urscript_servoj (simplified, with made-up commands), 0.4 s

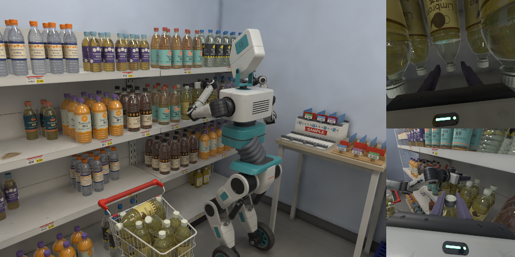R joints 24 45 37 133 102 -85 -3, 397 -245 1155, 65 73 -19, 75 -67 -1, 30. L joints 69 -13 -53 80 -20 -83 54, 665 -87 1141, 99 1 -11, -1 100 0, 66. Torso joints 279. Base. Camera -948 1375 1423, 70 -66 -28, -68 -73 3
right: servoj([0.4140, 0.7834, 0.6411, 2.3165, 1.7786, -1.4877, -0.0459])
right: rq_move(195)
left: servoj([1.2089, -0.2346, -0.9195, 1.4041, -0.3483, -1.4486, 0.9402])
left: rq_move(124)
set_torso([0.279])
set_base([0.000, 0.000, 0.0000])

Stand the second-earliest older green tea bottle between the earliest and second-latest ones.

right: servoj([0.4175, 0.7894, 0.6404, 2.3160, 1.7822, -1.4855, -0.0416])
right: rq_move(255)
left: servoj([1.2433, -0.2471, -0.8855, 1.2690, -0.3351, -1.3449, 0.9552])
left: rq_move(194)
set_base([0.000, 0.000, 0.0003])
